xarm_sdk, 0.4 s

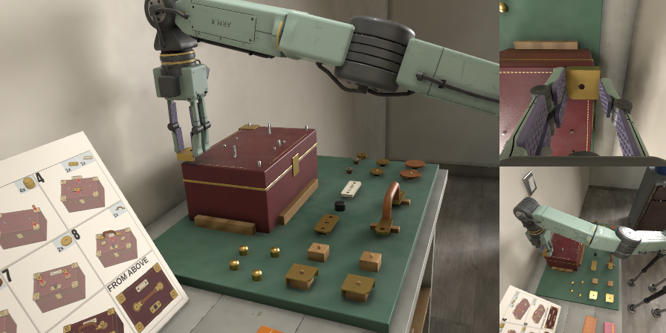R 859 188 980, 0 0 -100, 100 4 0, 38. Camera 333 851 1223, 48 -81 -34, -87 -48 -8
arm.set_servo_cartesian([858.7, 187.7, 979.9, 179.9, 0.1, 92.0])
arm.set_gripper_position(267)

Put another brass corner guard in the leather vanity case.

arm.set_servo_cartesian([858.6, 187.5, 967.8, 179.9, 0.1, 92.5])
arm.set_gripper_position(0)
